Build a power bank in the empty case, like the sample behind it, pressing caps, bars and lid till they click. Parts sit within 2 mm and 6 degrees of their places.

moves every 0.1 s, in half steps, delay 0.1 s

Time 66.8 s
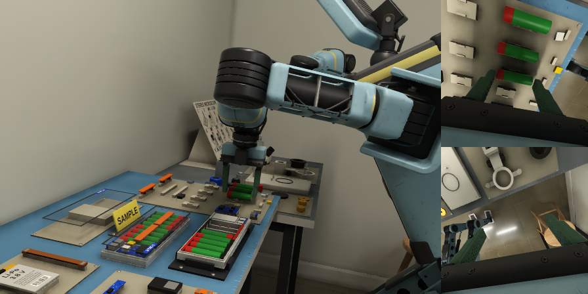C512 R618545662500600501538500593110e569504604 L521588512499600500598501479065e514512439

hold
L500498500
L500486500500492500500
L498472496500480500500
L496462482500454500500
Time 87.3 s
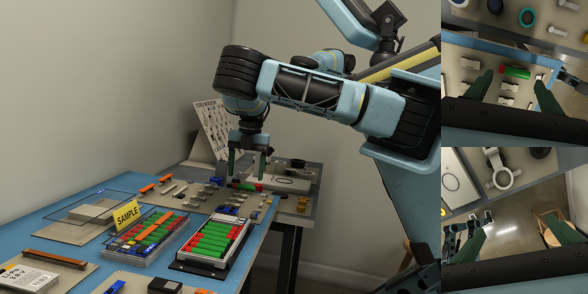C512 R618545662500600501538499593110e569505604 L525582535500600499597500476075e513510462

hold
hold
L500510500
L500518500
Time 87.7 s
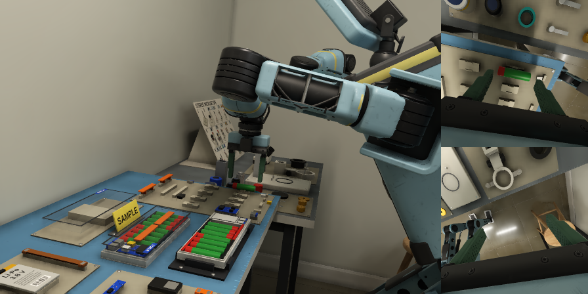C512 R618545662500600500538500593110e569505604 L525583535500600499597500475075e512510462

L500520500
L498514501
L498510501
L500506500
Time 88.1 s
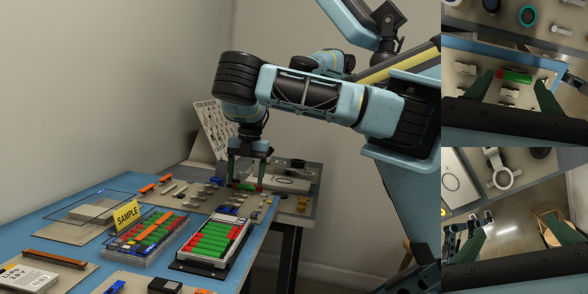C512 R618545662500600500538500593110e569505604 L525587535500600499597500475075e512513462

hold
L500500500500500500484
hold
hold
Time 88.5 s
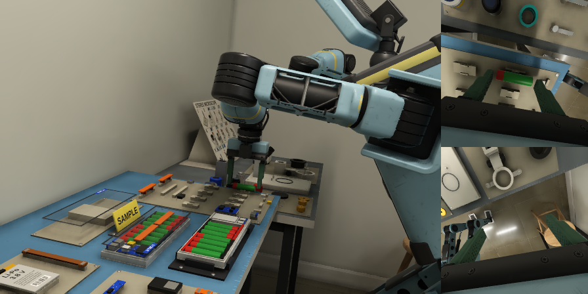C512 R618545662500600501538500593110e569505604 L525588535500600499597500475074e512513462

hold
L500498500
L499484498501492502500e501484497
L499470494501480502500e503476492
